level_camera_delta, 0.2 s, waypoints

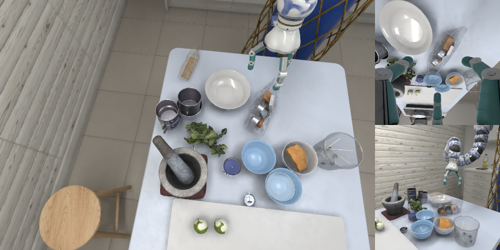R 247 555 381, 1 97 -26, 88 -13 -45, 109, tips 0 -62 147, 54 31 146, -55 31 147. Camera 761, -2 94 35, 100 2 0

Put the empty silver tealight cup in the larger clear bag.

R500494505500500503501t500500500i500500500m500500500
